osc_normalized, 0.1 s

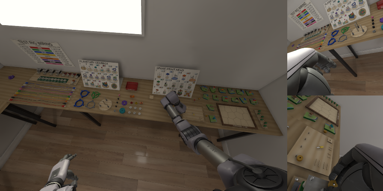R 407 -491 104, 1 -1 -100, -78 -63 0, 10, tips 15 35 124, 22 60 125, 5 60 125, -12 42 56, -28 39 51. L 370 319 271, 0 0 -100, -100 0 0, 96, tips 15 12 123, 26 -105 124, 5 -106 125, -16 -106 122, -40 -102 103. Base. Head -28 58. Camera 221 -32 961, 47 -25 -85, -47 -88 0

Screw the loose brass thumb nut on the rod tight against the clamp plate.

[0.000, 0.000, 0.000, 0.000, 0.000, 0.000, 1.00, 0.000, 0.000, 0.000, 0.000, 0.000, 0.000, 0.000, 0.000, 0.000, 0.000, 0.000, 0.000, 0.000, 0.000, 0.000, 0.000, 0.000, 0.000, 0.000, 0.000, 0.000, -1.00, 0.000, 0.000, 0.000, 0.000, 0.000, 0.000, 0.000, 0.000, 0.000, 0.000, 0.000, 0.000, 0.000, 0.000, 0.000, 0.000, 0.000, 0.000, 0.000, 0.000]
